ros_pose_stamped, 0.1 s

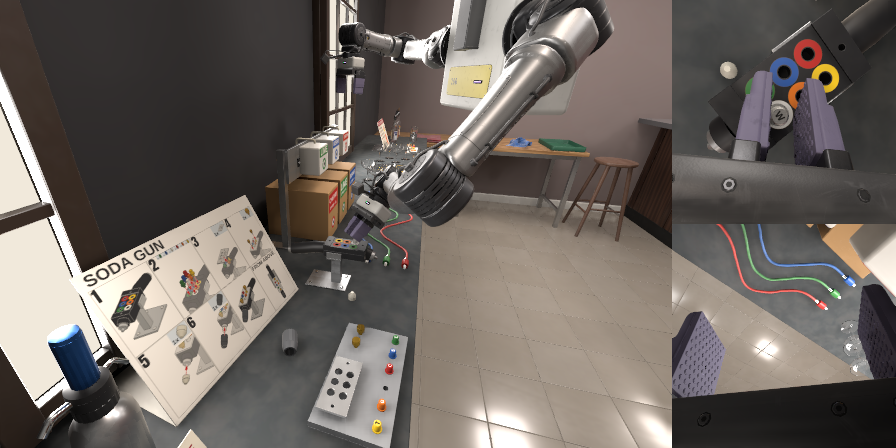R 326 -402 510, 4 3 -100, 47 -88 -1, 94. L 376 76 165, 63 26 -73, 39 -92 0, 19. Base. Camera 517 824 549, -11 -90 -42, -99 11 1
right_pose: {position: {x: 0.3263, y: -0.4019, z: 0.5098}, orientation: {x: -0.970, y: -0.242, z: -0.024, w: 0.011}}
right_gripper: {position: 0.0940}
left_pose: {position: {x: 0.3756, y: 0.0764, z: 0.1653}, orientation: {x: -0.912, y: -0.183, z: -0.359, w: 0.072}}
left_gripper: {position: 0.0187}
base: {forward: 0.0000, left: 0.0000, turn_left: 0.000}

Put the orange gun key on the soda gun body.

left_pose: {position: {x: 0.3756, y: 0.0764, z: 0.1733}, orientation: {x: -0.912, y: -0.183, z: -0.359, w: 0.072}}
left_gripper: {position: 0.0267}
